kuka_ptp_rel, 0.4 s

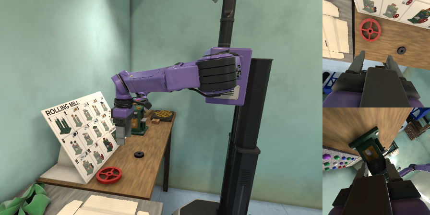R joints 80 47 66 72 144 76 -111, 513 -161 106, -18 86 -47, -93 1 37, 53. L joints 85 80 84 113 -66 -97 63, 438 370 155, 0 1 -100, 0 -100 -1, 65. Torso joints 817. Base. Camera 214 1000 452, 13 -96 -25, -99 -15 4

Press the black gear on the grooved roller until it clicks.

R: PTP_REL {A1 -0.07, A2 0.38, A3 -0.09, A4 -0.44, A5 -0.25, A6 0.85, A7 -0.73}
R: GRIP(53.1)
